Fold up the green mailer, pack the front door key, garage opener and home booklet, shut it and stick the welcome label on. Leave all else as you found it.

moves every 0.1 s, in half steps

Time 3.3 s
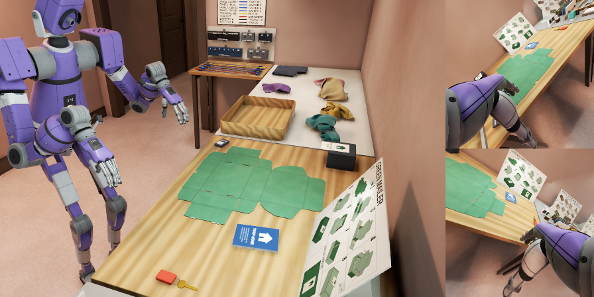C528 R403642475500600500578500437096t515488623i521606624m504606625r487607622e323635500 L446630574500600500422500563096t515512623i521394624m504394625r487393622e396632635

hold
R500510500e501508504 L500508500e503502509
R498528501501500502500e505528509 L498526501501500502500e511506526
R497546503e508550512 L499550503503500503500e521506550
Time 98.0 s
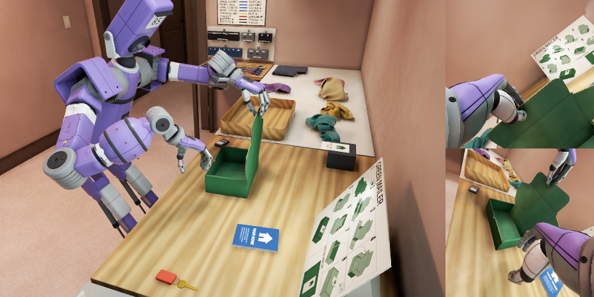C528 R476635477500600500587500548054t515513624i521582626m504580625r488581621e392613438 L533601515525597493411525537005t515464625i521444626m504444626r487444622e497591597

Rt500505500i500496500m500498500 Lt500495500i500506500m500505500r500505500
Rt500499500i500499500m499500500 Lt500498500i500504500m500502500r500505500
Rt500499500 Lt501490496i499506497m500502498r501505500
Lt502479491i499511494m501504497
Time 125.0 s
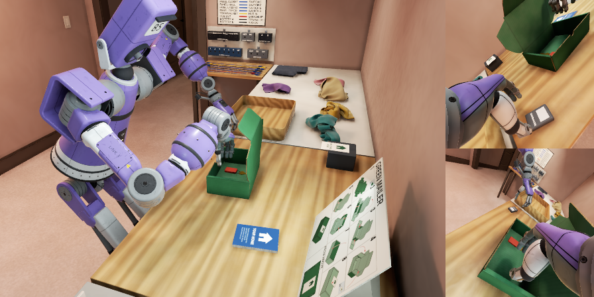C528 R499639495501600500526499597044t515517625i521576625m504576625r488577622e449621427 L503653597500600500418500557062t515492625i521415625m504414625r488414622e436551630

R469496375t500499500i500501500m500501500r500501499
R474494384500506500500t500493500i500507500m500507500r500507499
R479492395502514499500t500488500i500512500m500512500r500513500
R487492413506530495500t500483500i500517500m500516500r500517500
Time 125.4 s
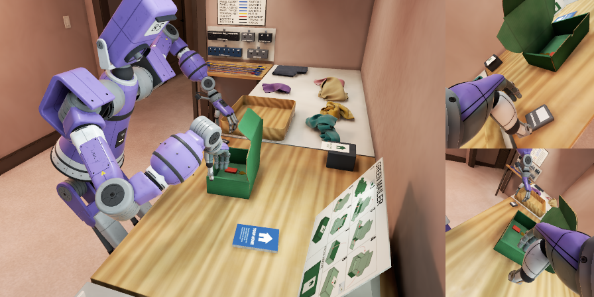C528 R494637470503600503537497593066t515507625i521588626m504588625r488589622e430620409 L503653597500600500418500557062t515492625i521415625m504414625r488414622e436551630

R494492432510548493500t500482500i500515500m500517500r500515500
R499490447511556490500t500482499i500514500m500518500r500514500
R502490453513558490500t500487498i500509500m500513500r500513500
R502490453513560490500i500507499
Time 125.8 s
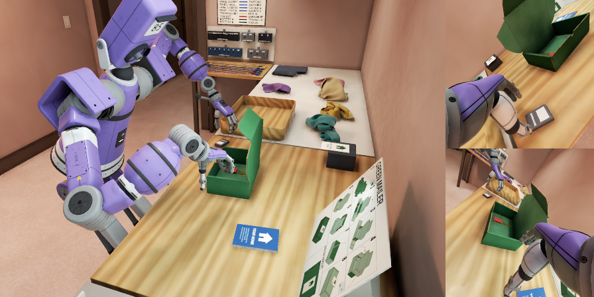C528 R494635461511599508567487573096t515489623i521602625m504605626r488604622e419620404 L503653597500600500418500557062t515492625i521415625m504414625r488414622e436551630

R501490451512562488500i500504499
R502490453512562488500i500503499
R502490453512560488500
R502492468509542491500
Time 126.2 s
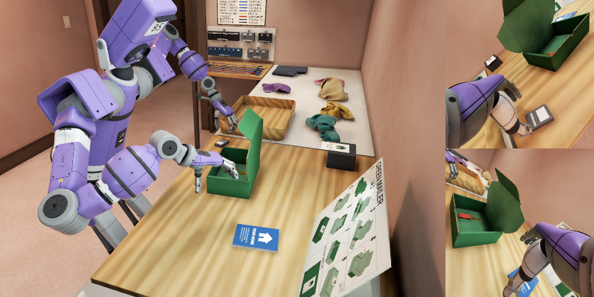C528 R495633451523597509589475537096t515487623i521605624m504606625r488606622e405621401 L503652597500600500418500557062t515492625i521415625m504414625r488414622e436551630

R502496486505520496500
R501500497
hold
hold
L493522495500498500500
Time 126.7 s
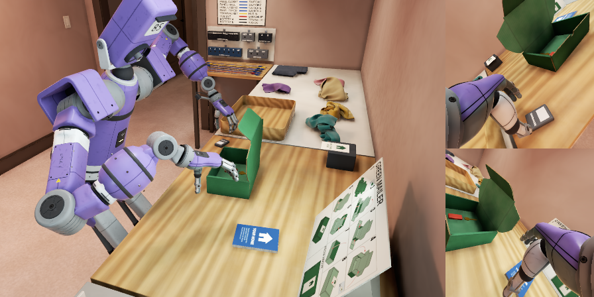C528 R495632450525597509591474533096t515487623i521606624m504606625r488606622e403621401 L503653597500600500418500557062t515492625i521415625m504414625r488414622e436551630

L486550489500496500500
L485564487500494500500
L490558489
L495548494500498500500
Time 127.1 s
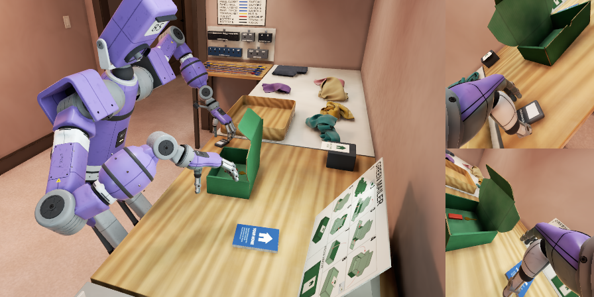C528 R495632450524597509591474533096t515487623i521606624m504606625r488606622e403621401 L500664595500600500416500555062t515492625i521415625m504414625r488414622e443555630

L499542498
L501528502
hold
hold
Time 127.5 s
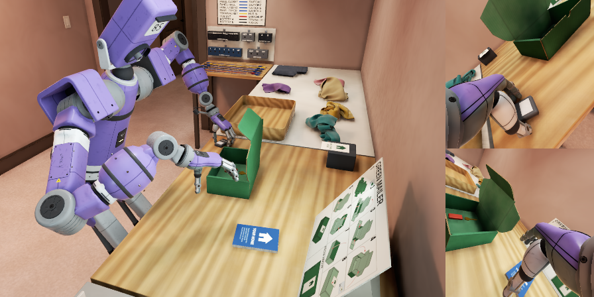C528 R495632450524597509591474533096t515487623i521606624m504606625r488606622e403621401 L500670595500600500416500555062t515492625i521415625m504414625r488414622e446560631

Lt500499500i500501500m500501500r500501500
L500500500t500495500i500505500m500505500r500505500
hold
Li500505500m500505500r500505500
Lt500496500i500505500m500505500r500505500
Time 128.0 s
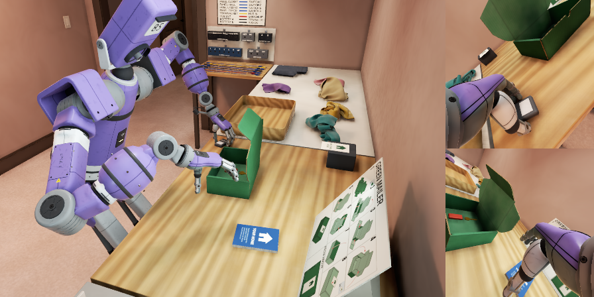C528 R495632450524597509591474533096t515487623i521606624m504606625r488606622e403621401 L500670594500600500416500555053t515487625i521419625m504419625r488419622e446560631

Lt500496500i500505500m500505500r500505500
Lt500496500i500505500m500505500r500505500
L500502500t500496500i500505500m500505500r500505500
Lt500496500i500505500m500505500r500505500
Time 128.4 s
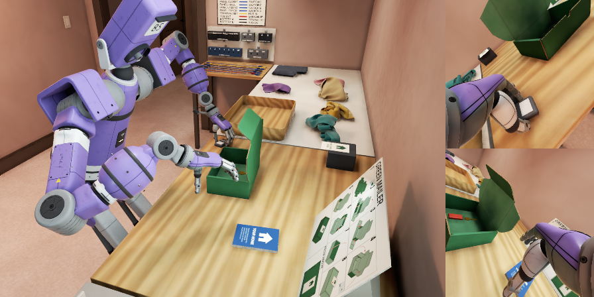C528 R495632450524597509591474533096t515487623i521606624m504606625r488606622e403621401 L500669594500600500416500555044t515484625i521425626m504425625r488425622e446560631

Lt500499500i500505500m500505500r500506500
Lt500500499i500506500m499500500r500500499
Li500506500
Lt499499500i500506500
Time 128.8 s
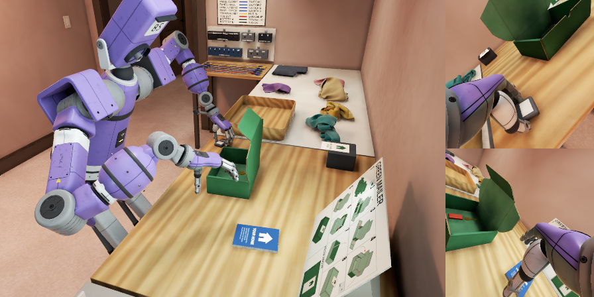C528 R495632450524597509591474533096t515487623i521606624m504606625r488606622e403621401 L500669594500600500416500555043t515485624i521429626m504427625r488427621e446560631

Lt500491499i500505498m500503499r500501500
Lt501479497i499510497m501507499
Lt503469493i499515495m501509498r500503500
Li499517496r500504500
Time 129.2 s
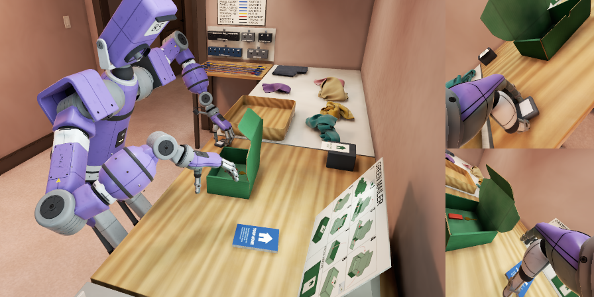C528 R495632450524597509591474533096t515487623i521606624m504606625r488606622e403621401 L500670594500600500416500555039t515483624i521429625m504428625r488427621e446560631

Lt503470492i499518495m500509497
Lr500504499
Lr500504499
L501504502t501471492
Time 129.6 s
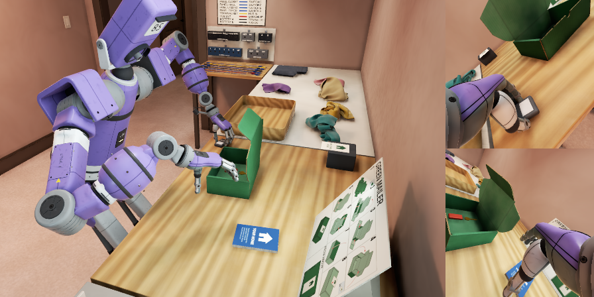C528 R495632450524597509591474533096t515487623i521606624m504606625r488606622e403621401 L500670594500600500416500555038t517482624i521429625m504429625r487428621e446560631

hold
hold
hold
L502476499500512500500
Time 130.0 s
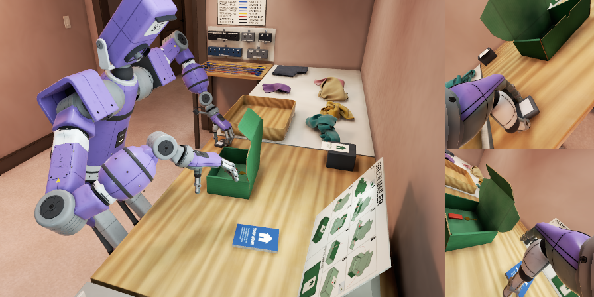C528 R495632450524597509591474533096t515487623i521606624m504606625r488606622e403621401 L500669594500600500417500555038t517482624i520429625m504429625r487428621e446560631

L504448494500526500500
L512430479499544498500e442510512
L517430465496558497500e463526511
L522432458495566498500
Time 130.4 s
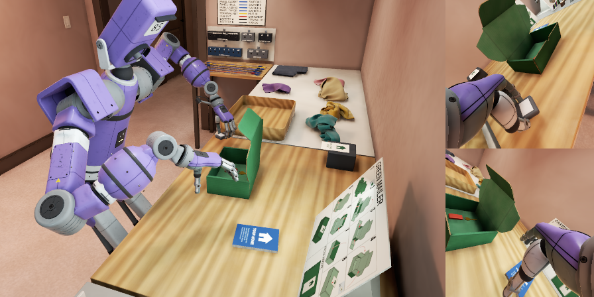C528 R495632450525597509591474533096t515487623i521606624m504606625r488606622e403621401 L503656589501600498440502580038t517482624i520429625m504429625r487428621e436562633

L524434453495566498500
L523442440496554497500t499471492i500518495
L517452425497538499500
L511472402500512500500
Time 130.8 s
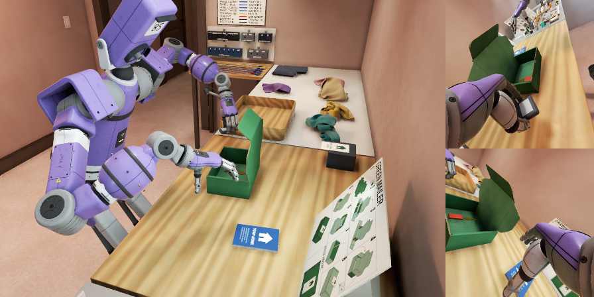C528 R495632450524597509591474533096t515487623i521606624m504606625r488606622e403621401 L507644576501600496470504595038t516482624i521429625m504429625r487428621e441568634

L508488381501490502500
L503498372501478502500
L501498373501474502500
L502498369500472500500
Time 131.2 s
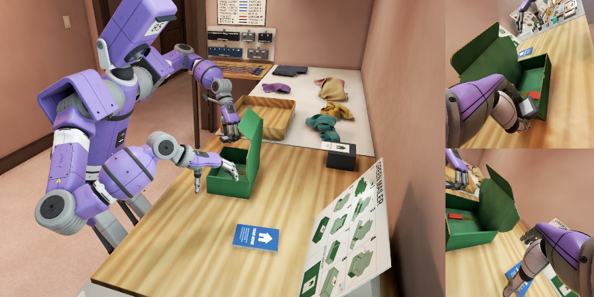C528 R495632450524597509591474533096t515487623i521606624m504606625r488606622e403621401 L507644550500600498456502590038t516482624i521429625m504429625r487428621e454574631

L503498363500470500500
L506498364502470499500e608604433
L505498362502468499500
L505498362502470499500
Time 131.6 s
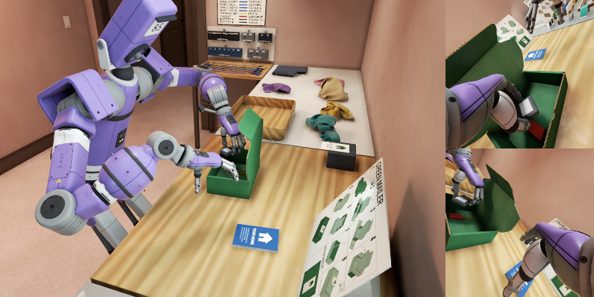C528 R495632450524597509591474533096t515487623i521606624m504606625r488606622e403621401 L509644518500600499436500577038t516482624i521429625m504429625r487428621e481600612

L502500366500470500500
L501498409502480499500
L498500463502492499500
L500500496
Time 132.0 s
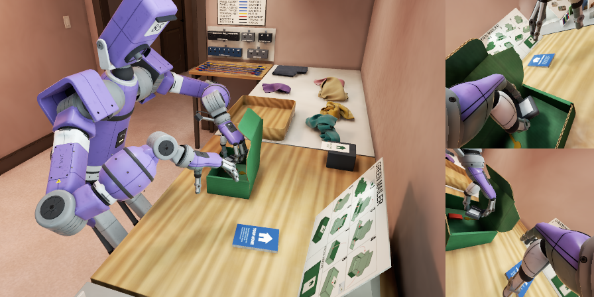C528 R495632450524597509591474533096t515487623i521606624m504606625r488606622e403621401 L509643506500600500429500571038t516482624i521429625m504429625r487428621e489608598

hold
hold
hold
L504550498
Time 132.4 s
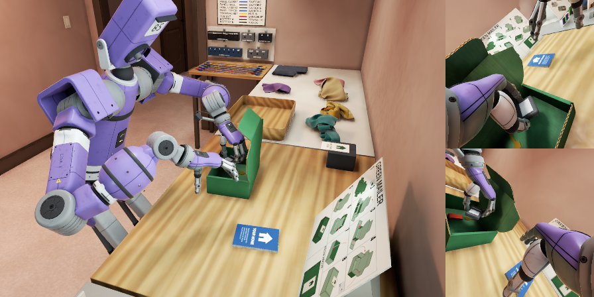C528 R495632450524597509591474533096t515487623i521606624m504606625r488606622e403621401 L509644506501600500429501571038t516482624i521429625m504429625r487428621e489608598

L506598499e479534503
L506612499e477538502
L506592499e482532500
L502568499
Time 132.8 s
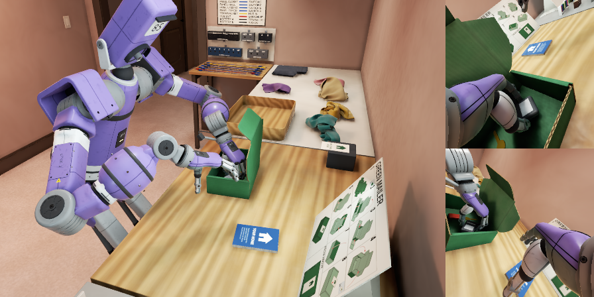C528 R495632450524597509591474533096t515487623i521606624m504606625r488606622e403621401 L510665506500600500429500571038t516482624i521429625m504429625r487428621e485615599

L500544500t499478495i500513497m500507498
L500522500t500492499i500505499m500502499r500501500
Lt500501500i500499500m500499500r500499500
Lt500501500i500498500r500498500
Lt500501500i500498500m500498500r500498500
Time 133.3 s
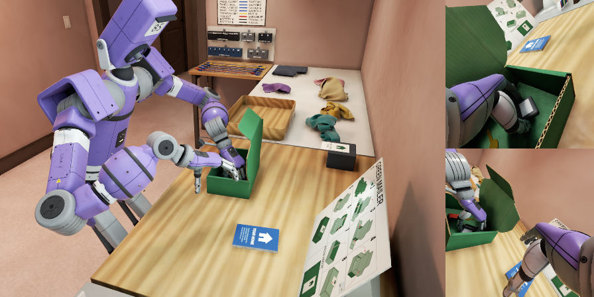C528 R495632450525597509591474533096t515487623i521606624m504606625r488606622e403621401 L510669506500600500429500571043t516485624i521428625m503427625r487426621e484617598

Lt500501500i500497500m500497500r500497500
Lt500504500i500493500m500494500r500494500
Lt500507500i500488500m500492500r500492500
Lt500505500i500488500r500493500
Lt500502500i500491500
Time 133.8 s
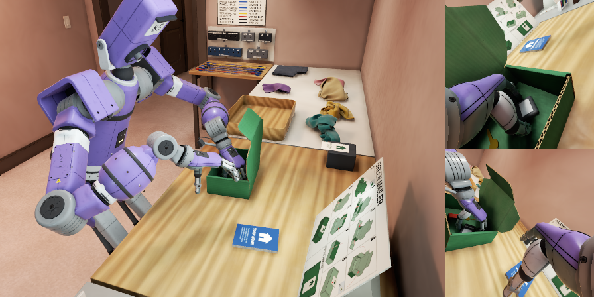C528 R495632450524597509591474533096t515487623i521606624m504606625r488606622e403621401 L510669506500600500429500571057t515490624i521417625m503419625r487419621e484617598

Lt500499500i500497500
Lt500498500i500502500
Li500504500m501499500
Lt500495500i500502500m501501500
Lt500490499i500503500m500502500
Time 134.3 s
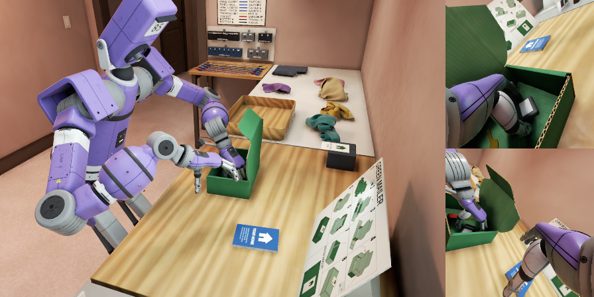C528 R495632450524597509591474533096t515487623i521606624m504606625r488606622e403621401 L510669506500600500429500571057t515489624i521416625m504418625r487417621e484617598

R504502498498496501500 L500492500t500489499i500504500m500503500
R526514485495478504500 L498452501t500502500i500501500m500499500
R552524471491458509500 L496408502
R554522470491458509500 L496408502
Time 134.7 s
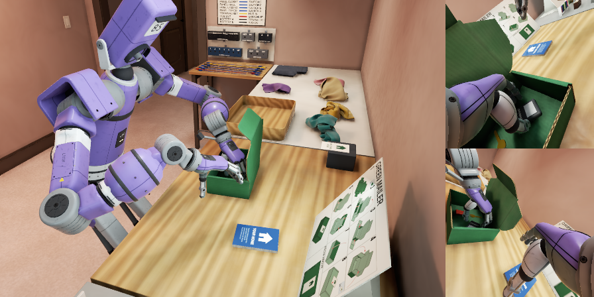C528 R500635447520598509585478547096t515487623i521606624m504606625r488606622e408620400 L510659506501600500429500571052t515485624i521418625m504419625r487417621e486614599

R530512484495476504500 L498450501
hold
hold
hold
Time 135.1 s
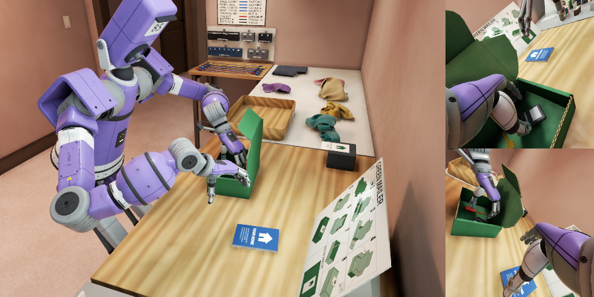C528 R504636445517598509580481557096t515487623i521606624m504606625r488606622e413619401 L509653506500600500429500571055t515488624i521418625m504418625r487417621e487612599

hold
R511504495498492501500 L501468502
R520508491496484502500 L500438509t500498500i500503500m500502500r500503500
R525510488497480504500 L506436537t500494500m500501500
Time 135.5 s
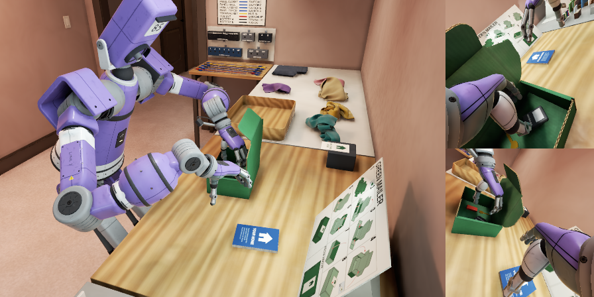C528 R506637444516598509577482561096t515487623i521606624m504606625r488606622e415619401 L509647507501600500429500571055t515488624i521418625m504418625r487418621e488609599

R529512486495478504500 L513456569501502502500t500498500i500502500m500502500r500502500
R544516477492466506500 L518474598501504502500t500493500i500504500m500502500
R559524470488454508500 L521490610t500501500i500501500
R568528465489446510500 L523496618500506500500m500501500
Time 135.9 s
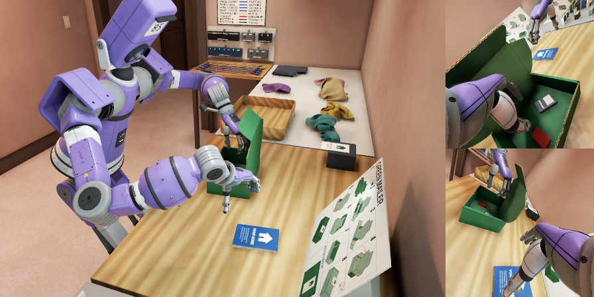C528 R514641440510599507561489578096t515487623i521606624m504606625r488607622e428617405 L513640525500600500431500572046t515482624i521422625m504421625r487420621e478597615

R568528465489446510500 L525496617
R555524472490454507500 L521494599498504501500i500499500
R545520474490462507500 L516496581
R540520477490466507500 L516496575500504500500
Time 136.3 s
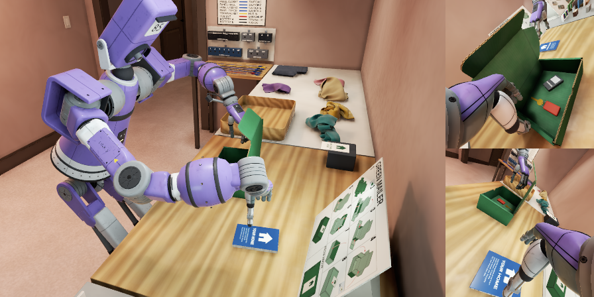C528 R526646433502600503531496595096t515487623i521606624m504606625r488607622e449608416 L517639546500600500433500574049t515485624i521421625m504421625r487420621e463582628

R528512484493476503500 L518498589
L520496603501504502500
L514496575
L506498531500502500500e485492505
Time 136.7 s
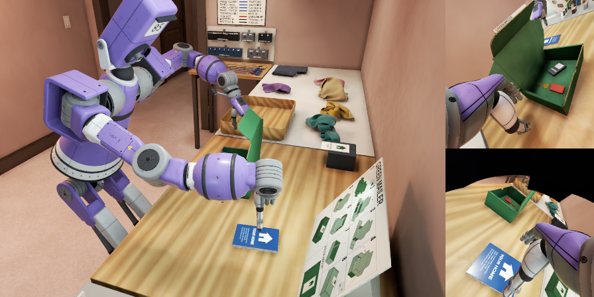C528 R529647432500600500520500598096t515487623i521606624m504606625r488607622e457601423 L520638564500600500435500576049t515485624i521421625m504421625r487420621e453572631

hold
R502502499 L502500499
hold
hold
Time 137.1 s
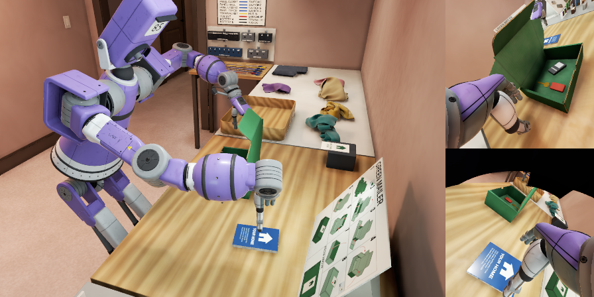C528 R529648431500600500521500598096t515487623i521606624m504606625r488607622e457601423 L521639564500600500435500576049t515485624i521421625m504421625r487420621e453572632

hold
L500500500
R498514501
R490548503
R487576504
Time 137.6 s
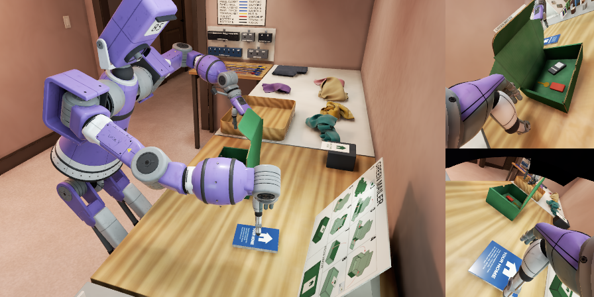C528 R528654432500600500521500598096t515487623i521606624m504606625r488607622e457603423 L521639564500600500435500576049t515485624i521421625m504421625r487420621e453572632

R487582504
R491570504
R495558503
R498542501
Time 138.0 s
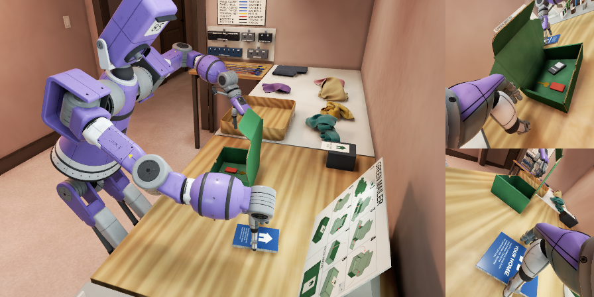C528 R526668432500600500521500598096t515487623i521606624m504606625r488607622e455610425 L521639564500600500435500576049t515485624i521421625m504421625r487420621e453572632

R500522500
hold
hold
Rt500504501i500496501m500496500r500496500
R499502498t500505501i500495501m500495500r500495500
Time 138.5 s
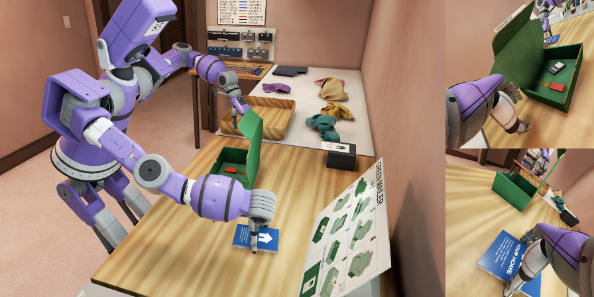C528 R526670432500600500521500598096t515489623i521603625m504605625r488604622e456610426 L521639564500600500435500576049t515485624i521421625m504421625r487420621e453572632

Rt500505501i500495501
Rt500507501i500494500m500495500r500496500
R500502500t500502500i500496500m500494500r500496500
Ri500500501r500495500
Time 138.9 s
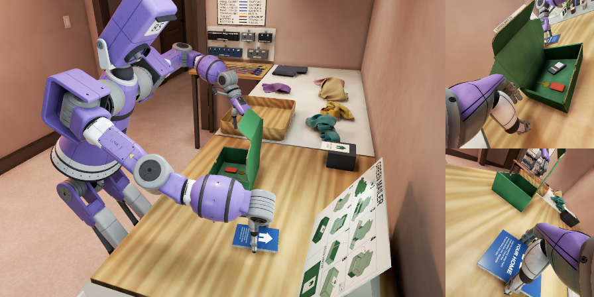C528 R526670432500600500521500598093t515492624i521599625m504601625r488600622e456610426 L521639564500600500435500576049t515485624i521421625m504421625r487420621e453572632

Rm500494501r500501500
Rt500502501m500494501r500501500
Ri500501500m500494501
Rt500513502i500498500m500497500r500499500
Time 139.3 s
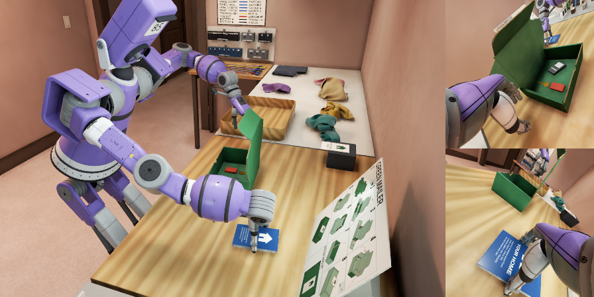C528 R526670433500600501521499598094t515491624i521601626m504599625r488600622e456610426 L521639564500600500435500576049t515485624i521421625m504421625r487420621e453572632

Rt500525502i500492502m500494500r500497500
Rt501535501i499485503m500490500r500496501
Ri499484503m500488501r500495501
Ri500483503r500494501
Ri500483503r500495501
hold
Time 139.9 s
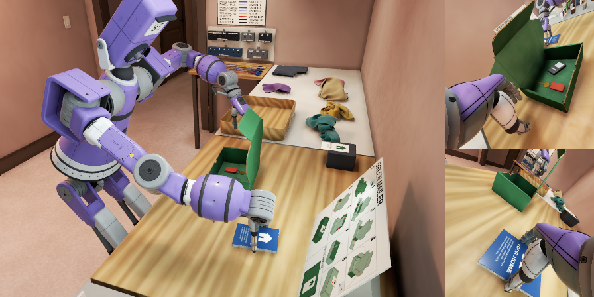C528 R526670432500600501521499598090t516495624i521600626m504600625r487600622e456610426 L521639564500600500435500576049t515485624i521421625m504421625r487420621e453572632

R500504500
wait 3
R499472503
R498438505t499532500
R494400516500502500500
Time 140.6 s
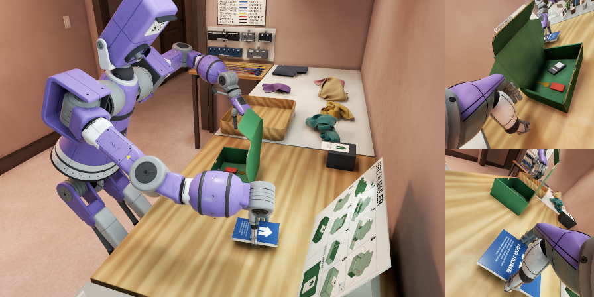C528 R526658434500600500521500598090t516495624i521600626m504600625r487600622e453610421 L521639564500600500435500576049t515485624i521421625m504421625r487420621e453572632

R484388527500506500500e469488453
R469404537500520500500
R452434543501536502500
R437466550501550502500
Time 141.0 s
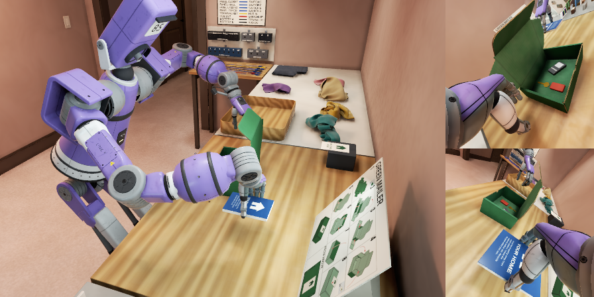C528 R518644441500600499538501592090t515495624i521600626m504600625r487600622e444611413 L521639564500600500435500576049t515485624i521421625m504421625r487420621e453573632

R428484554502562499500
R424492559502566499500
R423492561504566500500
R430492562504564500500
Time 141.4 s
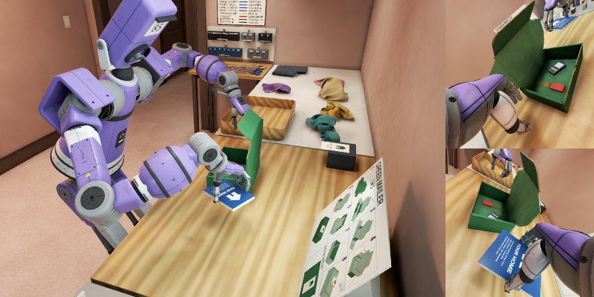C528 R501642454500600499580500560090t515495624i521600626m504600625r487600622e423619404 L521639564500600500435500576049t515485624i521421625m504421625r487420621e453573632

R438494570503564501500
R469494588503556501500
R503496609503550501500
R528498624501544502500
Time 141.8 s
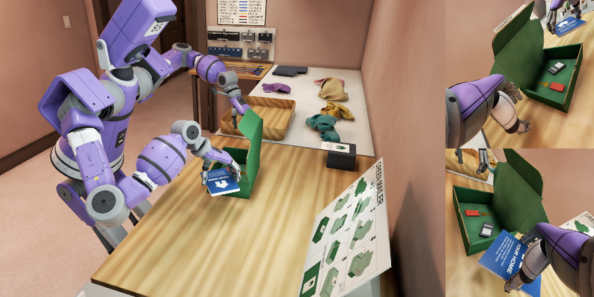C528 R499641472500600500595500530090t515495624i521600626m504600625r487600622e428624410 L521639564500600500435500576049t515485624i521421625m504421625r487420621e453573632

R539498632500540500500t498531501m501488500r501495501
R540498630500538500500
R540498630500538500500e596496623
R540500631500538500500e596460609
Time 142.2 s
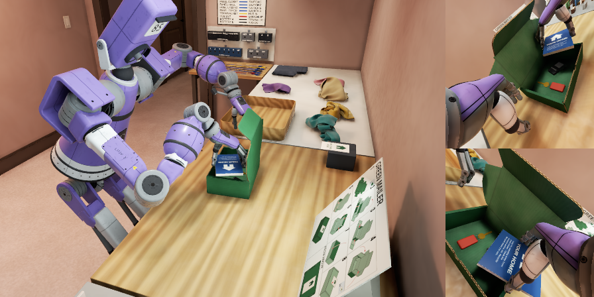C528 R507641499499600500600501502090t514495624i521600626m504600625r488600622e450628435 L521639564500600500435500576049t515485624i521421625m504421625r487420621e453573632

R540506625499536498500e589438597
R532534595499530498500t501532501r500496500e551464580
R523566562502520499500e519492553
R514592529e497510517
